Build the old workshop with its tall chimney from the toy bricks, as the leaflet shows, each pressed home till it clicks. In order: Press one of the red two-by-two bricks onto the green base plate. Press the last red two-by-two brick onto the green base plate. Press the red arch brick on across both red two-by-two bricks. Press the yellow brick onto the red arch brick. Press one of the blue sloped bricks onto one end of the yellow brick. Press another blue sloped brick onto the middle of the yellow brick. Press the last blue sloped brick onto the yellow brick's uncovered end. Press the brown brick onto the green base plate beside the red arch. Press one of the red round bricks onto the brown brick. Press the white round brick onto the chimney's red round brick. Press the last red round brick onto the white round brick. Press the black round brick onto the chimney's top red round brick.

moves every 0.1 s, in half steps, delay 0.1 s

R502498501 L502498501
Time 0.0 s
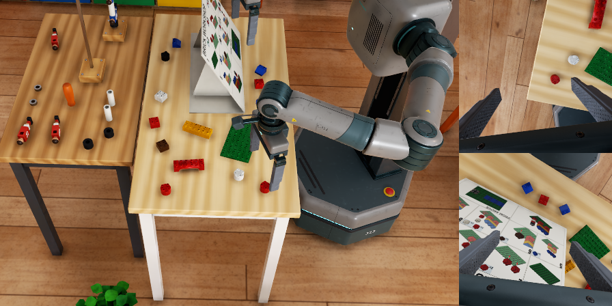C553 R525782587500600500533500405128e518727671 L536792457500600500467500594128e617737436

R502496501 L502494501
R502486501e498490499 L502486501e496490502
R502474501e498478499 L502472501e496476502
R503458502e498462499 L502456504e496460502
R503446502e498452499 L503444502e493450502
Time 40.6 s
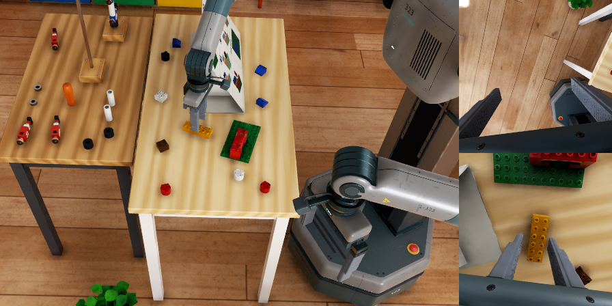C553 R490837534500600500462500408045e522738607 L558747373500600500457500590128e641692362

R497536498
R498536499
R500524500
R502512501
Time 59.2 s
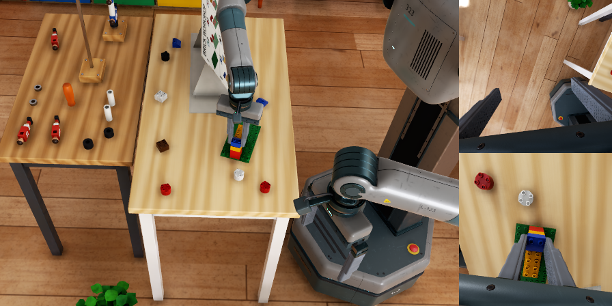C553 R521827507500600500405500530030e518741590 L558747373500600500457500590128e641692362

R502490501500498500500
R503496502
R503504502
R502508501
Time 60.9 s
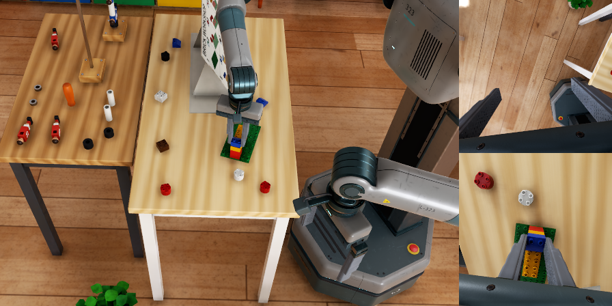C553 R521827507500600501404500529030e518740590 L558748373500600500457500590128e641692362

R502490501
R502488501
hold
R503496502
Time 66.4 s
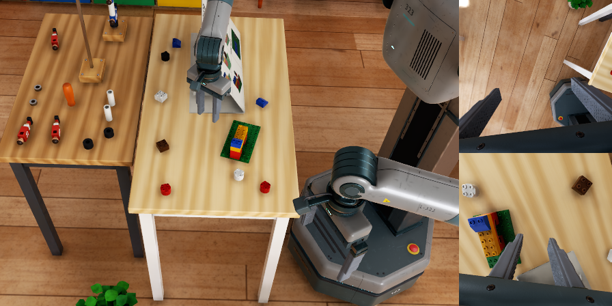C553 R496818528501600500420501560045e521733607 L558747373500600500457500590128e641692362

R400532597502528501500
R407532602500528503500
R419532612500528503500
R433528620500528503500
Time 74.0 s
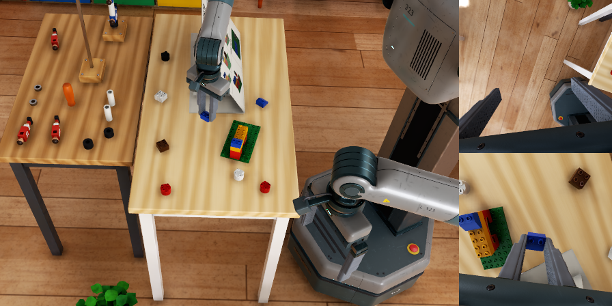C553 R500822528499600500418500557030e521734609 L558748373500600500457500590128e641692362

R610488439500460500500
R595496448501466498500
R569512465500476497500
R542524479500486497500
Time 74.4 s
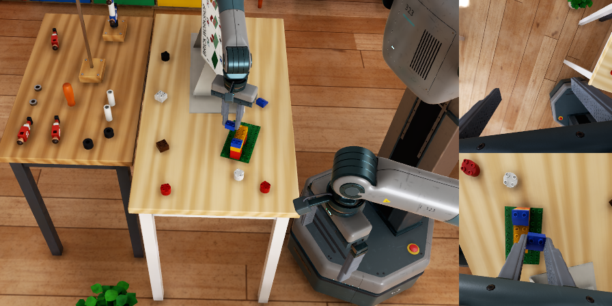C553 R518820518499600500407499536030e519735601 L558747373500600500457500590128e641692362

R521522493
hold
hold
R502500501
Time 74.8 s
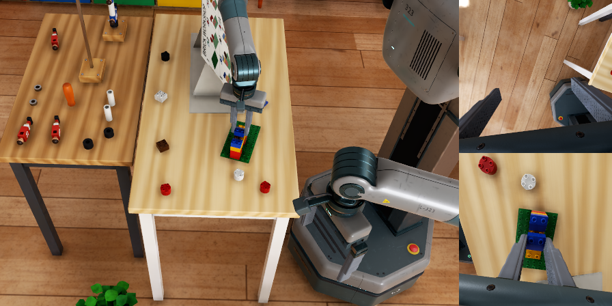C553 R523823515500600500405500530030e519738599 L558748373500600500457500590128e641692362

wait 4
R500500503
hold
hold
R500504503
R500510500
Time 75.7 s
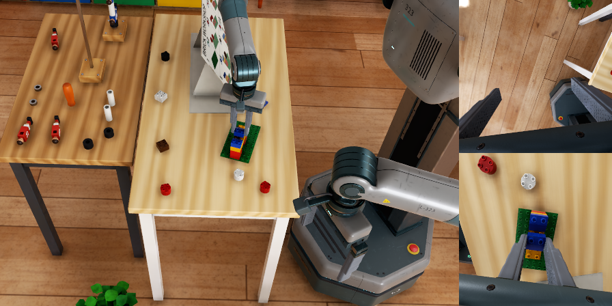C553 R523824515500600500405500530030e519738599 L558748373500600500457500590128e641692362

R500514500502498501500
R500514500
R502514501
R502514501
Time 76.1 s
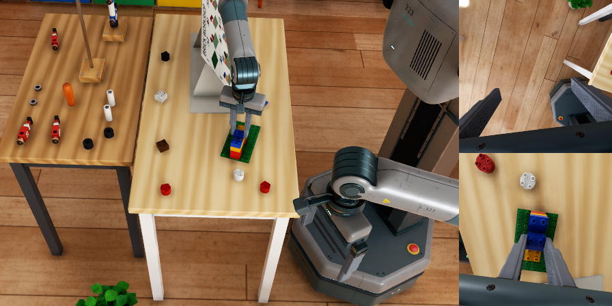C553 R523826515500600501405500530030e519739598 L558748373500600500457500590128e641692362

R502514501
R502516501
R502518501
R502518501
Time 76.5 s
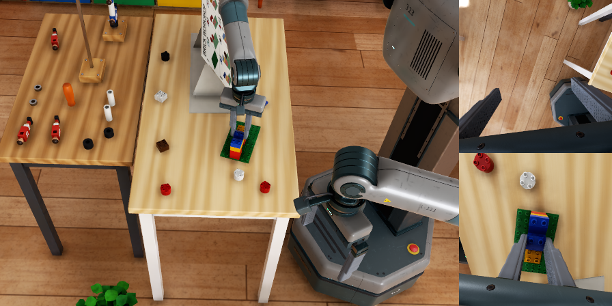C553 R523828515500600501404500530030e519740598 L558747373500600500457500590128e641692362

R502516501
R502514501
R502508501
R502502501
R502500501
hold
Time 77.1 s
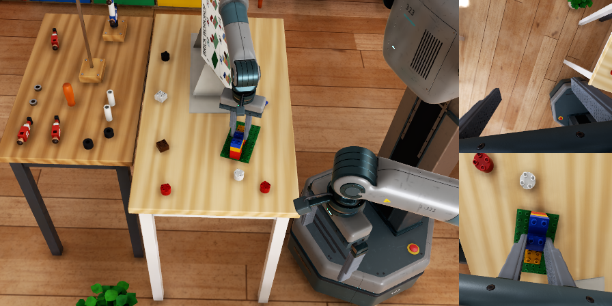C553 R523828515500600501404500530030e520741597 L558748373500600500457500590128e641692362

hold
hold
R502500504498500499524
hold
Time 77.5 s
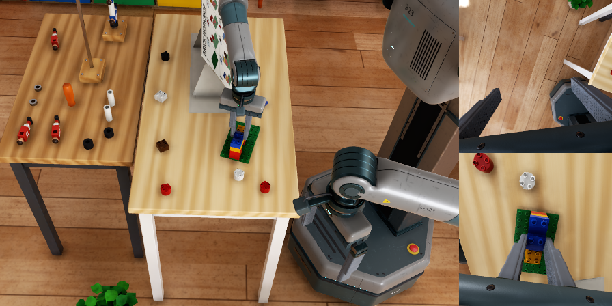C553 R523828515500600501404500529030e520741597 L558748373500600500457500590128e641692362

hold
R502498501
R502490501
R502474501e494480498
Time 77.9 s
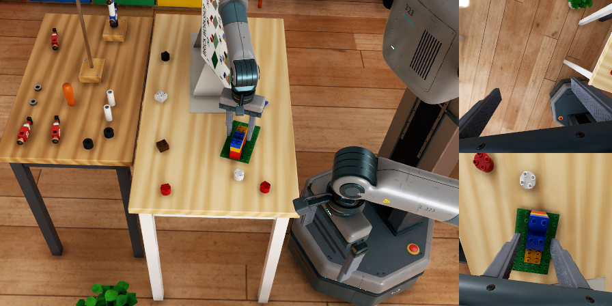C553 R523828515500600500404500529054e520741598 L558747373500600500457500590128e641692362

R502458504
R505444509499502502500
R515448527500506500500
R525464553500512500500
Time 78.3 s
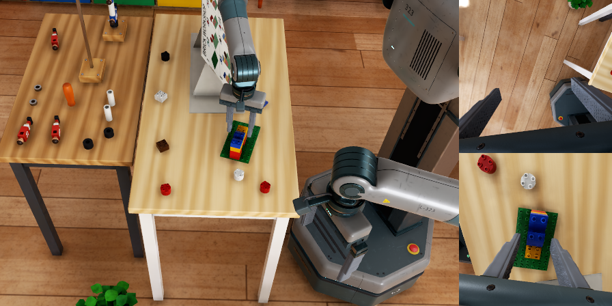C553 R523824515500600500404500530054e519737599 L558747373500600500457500590128e641692362

R536488577500516500500
R546504600500520500500
R553516613500524500500
R557520619501526498500
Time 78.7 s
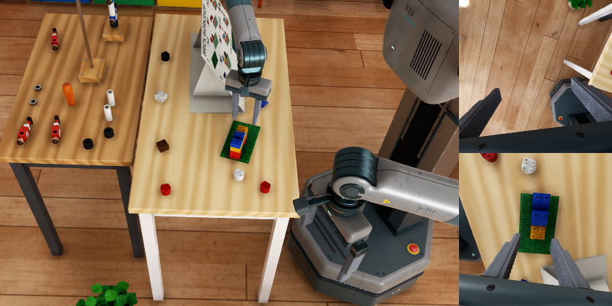C553 R528819526500600500407500537054e522735610 L558748373500600500457500590128e641692362

R557522619501526498500
R557524619500524500500
R555526617500524500500e568486605
R555530617500524500500e571482597
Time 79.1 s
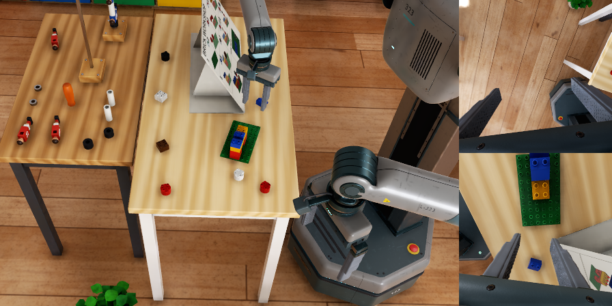C553 R536822543500600500413500549054e532735628 L558747373500600500457500590128e641692362

R549540602501522498500
R540552582501518498500
R528558555
R515554532500506500500
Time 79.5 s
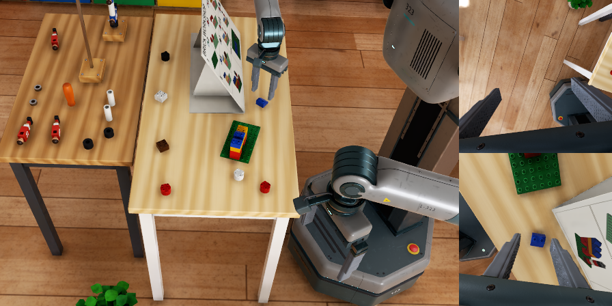C553 R545829563500600500421500561054e543733643 L558747373500600500457500590128e641692362

R509540515
hold
hold
R502500501
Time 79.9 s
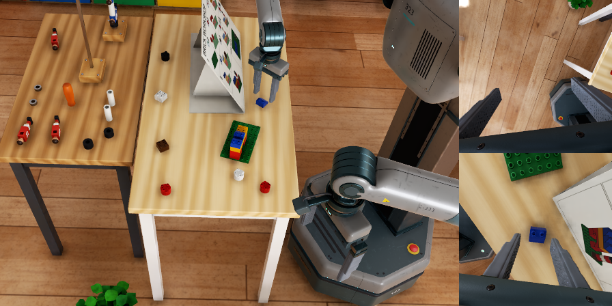C553 R547836567500600500422500563054e545735645 L557748373500600500457500590128e641692362

hold
hold
R497514500
R493526499502498501500
R493536499
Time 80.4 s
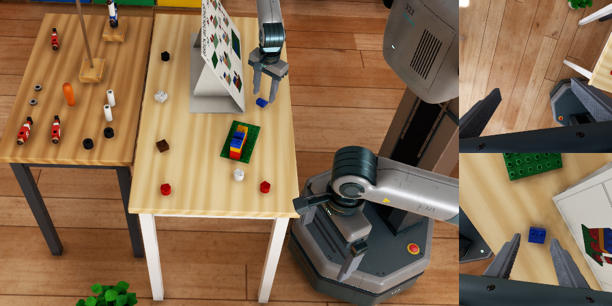C553 R546838567500600500422500563054e545735645 L558747373500600500457500590128e641692362

R496534499
R500524500
hold
hold
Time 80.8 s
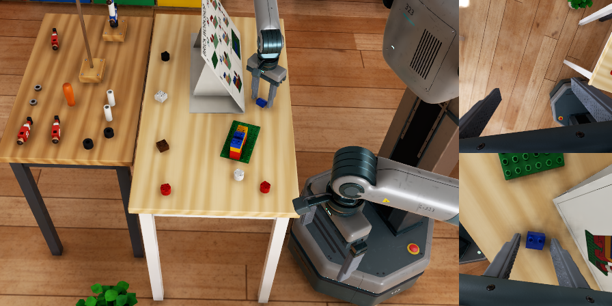C553 R545843567500600500422500562054e544738643 L557748373500600500457500590128e641692362

R502500501500500500460
R502498501500500500460
R500498500500500500460
hold
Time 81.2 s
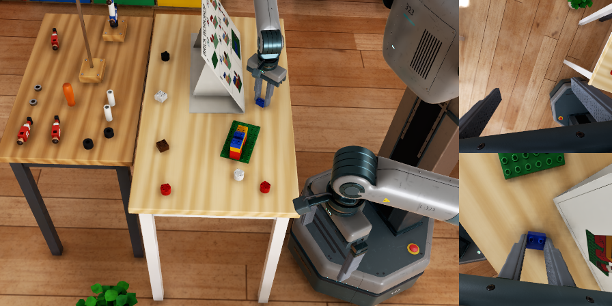C553 R545844567500600501422500562030e544738643 L558747373500600500457500590128e641692362

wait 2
R503482500
R501464498
R499436494
R496418486500496500500e490464503
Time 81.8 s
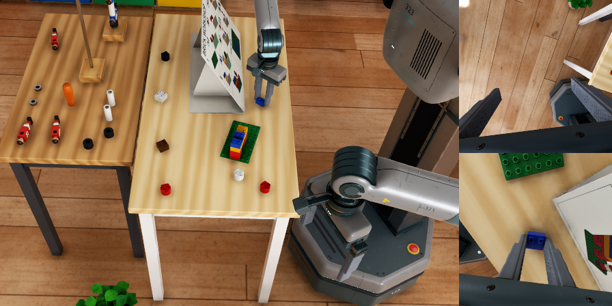C553 R545842567500600500422500562030e545738643 L557747373500600500457500590128e641692362

R484416462500490500500
R472426435500484500500
R459442409500478500500
R452452390500474500500
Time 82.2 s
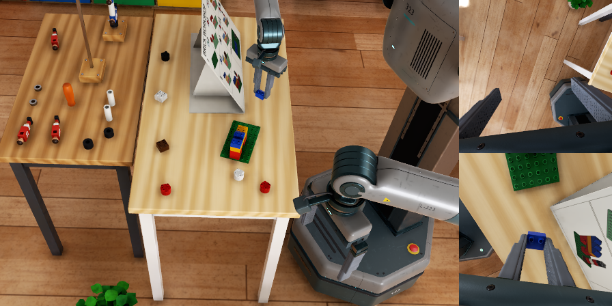C553 R543829562500600500419500559030e542733642 L558747373500600500457500590128e641692362

R446460381500470500500
R447462379500470500500e425500385
R449466381500470500500
R450470386499472502500
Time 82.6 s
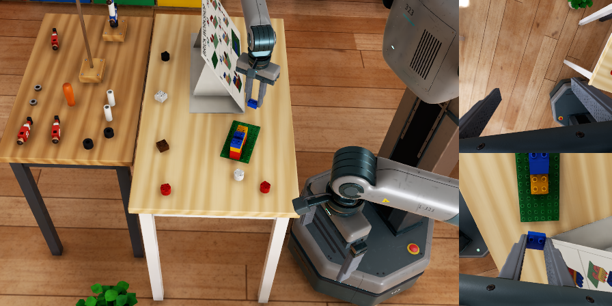C553 R534822543500600500411500545030e530734626 L557748373500600500457500590128e641692362

R459488404499476502500
R467506426499482502500
R481526457
R490534477499494502500
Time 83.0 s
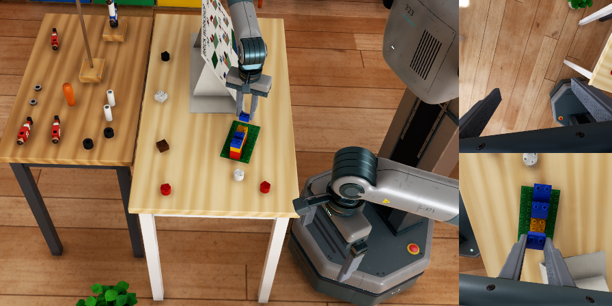C553 R527819526500600501405500532030e522734609 L558748373500600500457500590128e641692362

R498528493
hold
hold
hold
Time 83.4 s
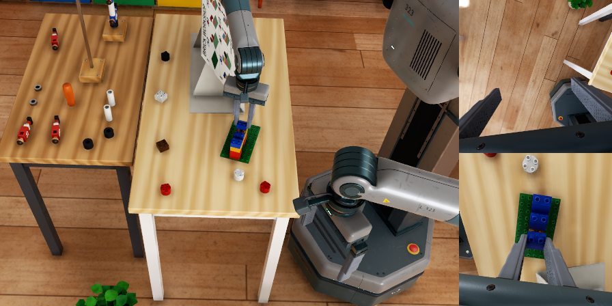C553 R525824523499600500404499529030e521737606 L558747373500600500457500590128e641692362

hold
R502504501
R501508498
R501512498
R500512500
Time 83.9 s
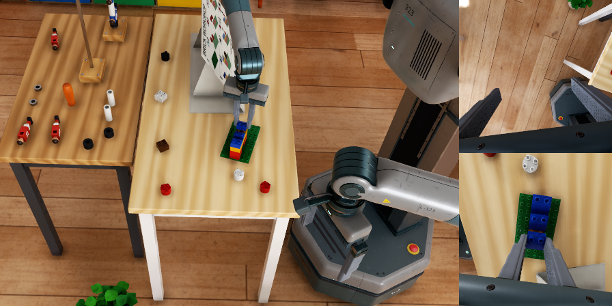C553 R525824523499600500404499529030e521738606 L558748373500600500457500590128e641692362

R502512501
R502512501
R502514501
R502516501
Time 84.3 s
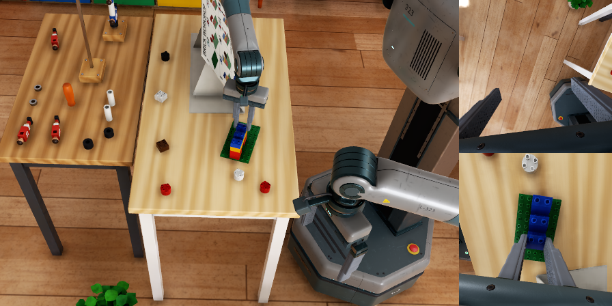C553 R525827523499600500404499529030e522739605 L558748373500600500457500590128e641692362

R502518501
R502518501
R502516501
hold
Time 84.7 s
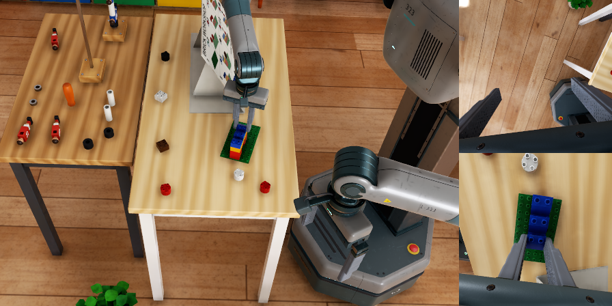C553 R525828523499600500404499530030e522740605 L558747373500600500457500590128e641692362

R502508501
R502502501
hold
R502500501
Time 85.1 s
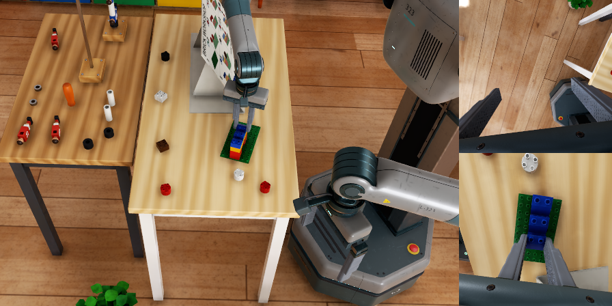C553 R525828523499600500404499530030e522740605 L558748373500600500457500590128e641692362

hold
hold
hold
R502500501500500500524
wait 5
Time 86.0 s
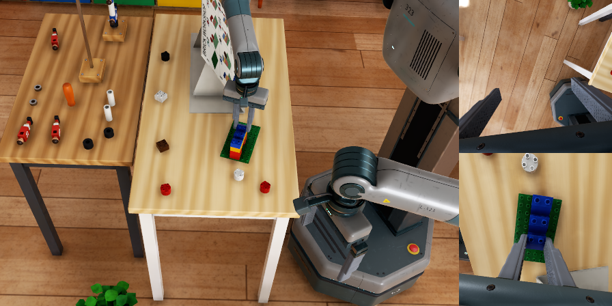C553 R525828523499600500404499530030e522740605 L558747373500600500457500590128e641692362

hold
hold
R502496501
R502480501
R499462502
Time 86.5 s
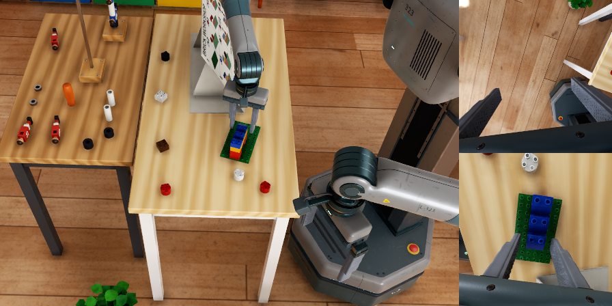C553 R525828523499600500404499530054e522740605 L558747373500600500457500590128e641692362

R492440501500504500500e492464501
R480430499500508500500
R451442494500518500500
R422464492498528499500
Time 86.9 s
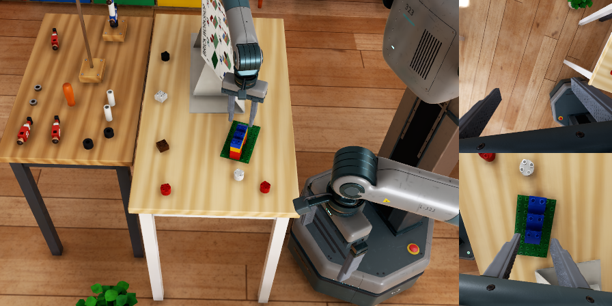C553 R523819523499600500405499532054e521735606 L558747373500600500457500590128e641692362

R391490490500538500500
R372506488500544500500
R362514488500548500500
R359518485500548500500
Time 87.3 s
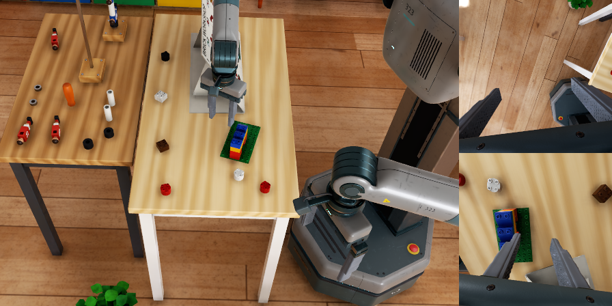C553 R505817521500600500414500551054e520733604 L558748373500600500457500590128e641692362

R359522485499550502500e484508439
R360526486500548503500
R362532488500548503500
R369540488500546503500
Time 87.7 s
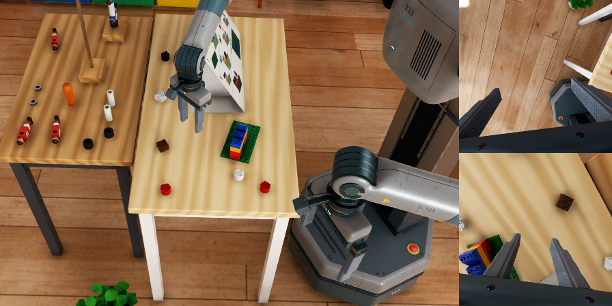C553 R485820518501600500429501571054e517734595 L558748373500600500457500590128e641692362

R392558488500538503500
R419572492500528503500
R452572496500516503500
R476560499499510504500
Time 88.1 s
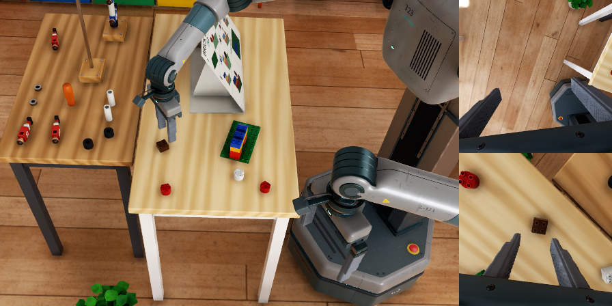C553 R465830516502600500449500586054e516739581 L557748373500600500457500590128e642692362

R492538501
hold
hold
hold
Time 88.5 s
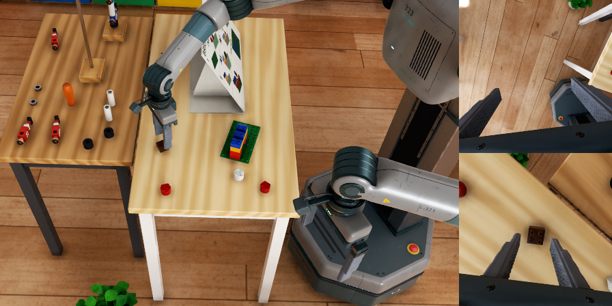C553 R462837516500600500451500587054e517743577 L558747373500600500457500590128e642692362

hold
R497514500
R493528499
R493538499
R497534500
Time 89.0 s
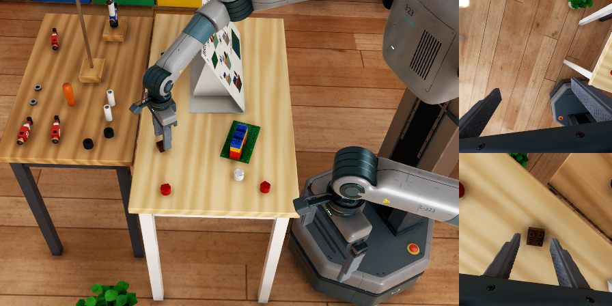C553 R462839516500600500451500587054e517744576 L558747373500600500457500590128e642692362

R500522500
hold
hold
R502500501500500500460
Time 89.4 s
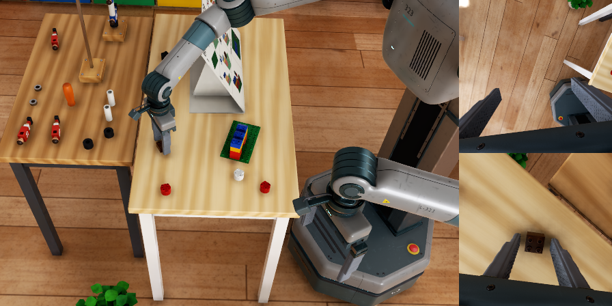C553 R461843516500600500451500587054e518747573 L558748373500600500457500590128e642692362

R502498501500500500460
R502498501500500500460
R502498501500500500469
hold
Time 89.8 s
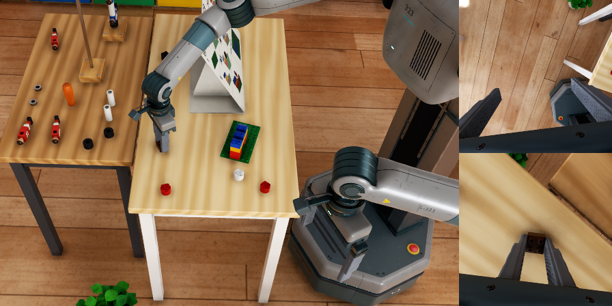C553 R461844516500600500451500587030e518747573 L558748373500600500457500590128e642692362

hold
R503482502
R503462502
R508432503500498500500
R513410506500496500500
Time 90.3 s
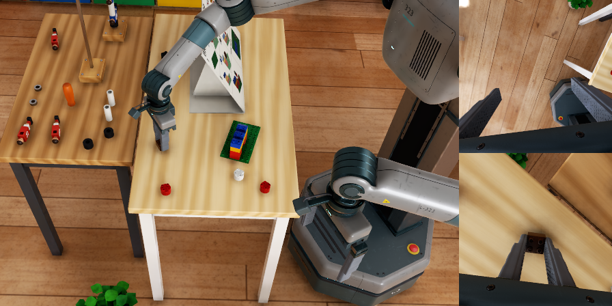C553 R461841516500600500451500587030e518746574 L558748373500600500457500590128e642692362

R530402511500490500500
R549408518500484500500
R579428526500476497500
R604446533500468497500
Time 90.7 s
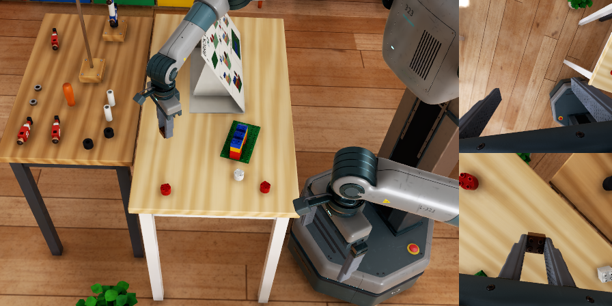C553 R466826517499600500446499584030e516738583 L558748373500600500457500590128e642692362

R623464541500462497500
R632476543500460497500
R633486544500460497500e521488580
R635492543500460497500e521490570
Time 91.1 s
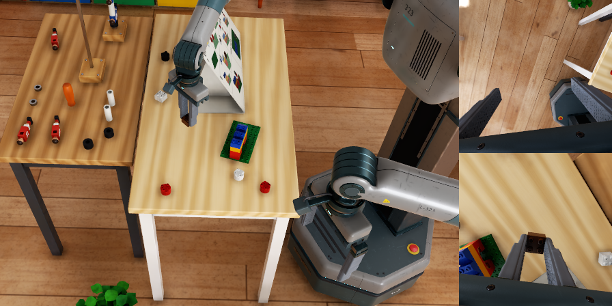C553 R485819523499600500430499571030e518734599 L558747373500600500457500590128e642692362

R635498543500458497500
R635502543501458498500
R635508543501458498500
R632516543501460498500
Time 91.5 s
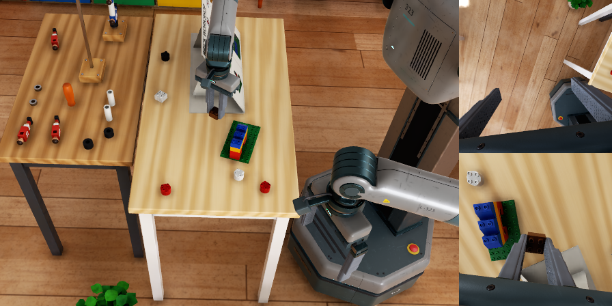C553 R507819530499600500415499553030e522732611 L558748373500600500457500590128e641692362

R620532539500462497500
R602550535500468497500e519522525
R575570524500476497500
R549582516501486498500
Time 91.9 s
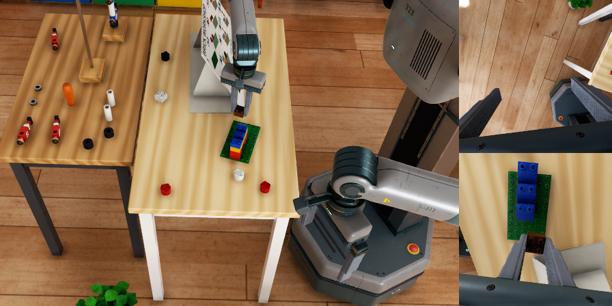C553 R525825537499600500406500534030e526735619 L558747373500600500457500590128e641692362

R527578508501492498500
R515562504
R506536502
hold
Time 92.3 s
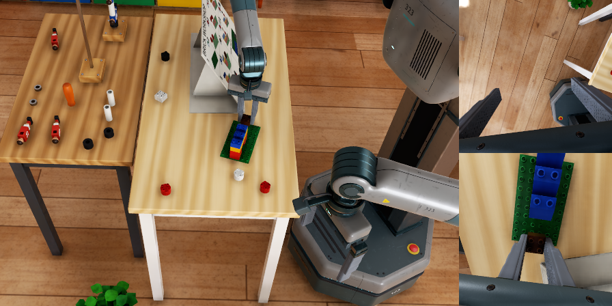C553 R530837538500600500404500529030e528741618 L557748373500600500457500590128e641692362

hold
hold
hold
R500502500
R501506498
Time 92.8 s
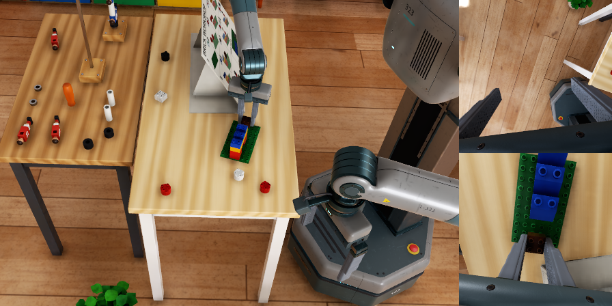C553 R530838538500600500404500529030e528742618 L558747373500600500457500590128e641692362

R501510498
R501512498
R502512501
R502514501
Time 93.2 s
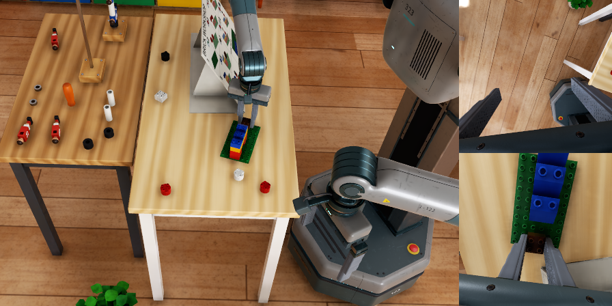C553 R530840538500600500404500529030e528743617 L558747373500600500457500590128e641692362

R502514501
R502516501
R502516501
R502518501
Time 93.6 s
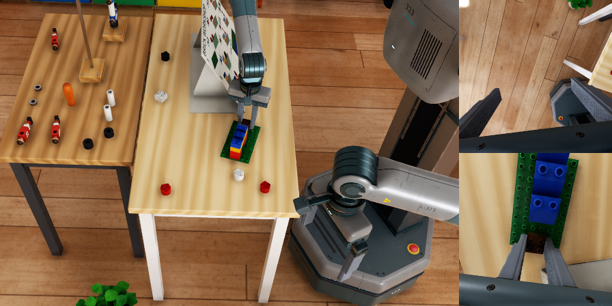C553 R530842538500600500404500529030e528744617 L558747373500600500457500590128e641692362

hold
hold
R502506501
R502500501
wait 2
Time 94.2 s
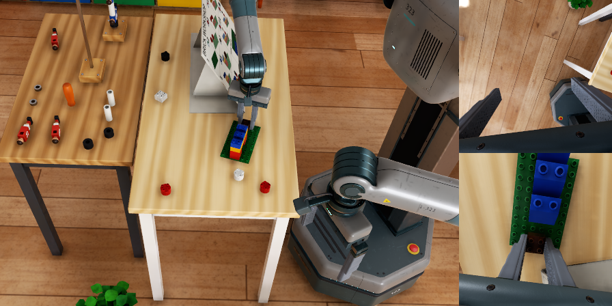C553 R530842538500600500404500529030e528744617 L558748373500600500457500590128e641692362

R502498501
hold
hold
R502498501500502500524
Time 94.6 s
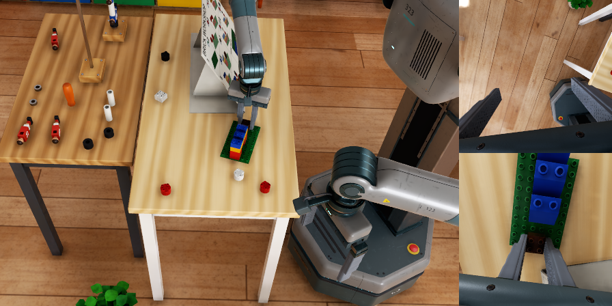C553 R530842538500600500404500529030e528744617 L558747373500600500457500590128e641692362

hold
hold
hold
R502496501
R502482501
